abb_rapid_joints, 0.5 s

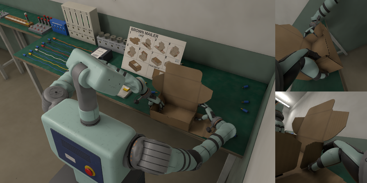R joints 39 18 21 50 116 -89 -34, 593 -224 25, 10 78 -61, 73 36 58, 58, tips 23 9 104, 18 79 105, 3 80 105. L joints 88 39 -98 93 82 -30 24, 493 -4 30, 0 0 -100, -43 90 -1, 30, tips 12 -20 104, 18 -59 105, 4 -67 105. Torso joints 236. Base. Camera -280 -434 1037, 59 42 -70, 54 -84 -5
T_ROB_R: MoveAbsJ [39.0,18.3,20.8,49.9,115.6,-88.7,-34.2], vmax, fine, tool0;
T_ROB_R: g_MoveTo 57.9;
T_ROB_R: Set_thumb [23.1,9.1,103.9];
T_ROB_R: Set_index [18.4,78.9,105.5];
T_ROB_R: Set_middle [3.2,80.2,105.3];
T_ROB_L: MoveAbsJ [87.7,39.5,-97.8,92.9,82.2,-30.3,23.9], vmax, fine, tool0;
T_ROB_L: g_MoveTo 30.2;
T_ROB_L: Set_thumb [11.9,-20.3,104.5];
T_ROB_L: Set_index [18.2,-59.4,104.9];
T_ROB_L: Set_middle [4.2,-66.8,104.7];
Set_torso [236.0];
Set_base [0.0,0.0,0.0];

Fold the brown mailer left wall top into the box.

T_ROB_R: MoveAbsJ [39.2,17.5,21.5,47.8,115.6,-88.7,-37.6], vmax, fine, tool0;
T_ROB_R: g_MoveTo 80.3;
T_ROB_R: Set_thumb [8.1,-12.9,98.9];
T_ROB_R: Set_index [18.3,79.8,105.4];
T_ROB_R: Set_middle [3.3,80.4,105.3];
T_ROB_L: MoveAbsJ [87.0,40.0,-99.2,92.5,81.9,-26.1,20.3], vmax, fine, tool0;
T_ROB_L: g_MoveTo 0.0;
T_ROB_L: Set_thumb [15.5,-48.3,94.5];
T_ROB_L: Set_index [17.3,-42.8,100.0];
T_ROB_L: Set_middle [3.5,-57.1,103.1];
Set_base [-0.3,0.2,0.0];
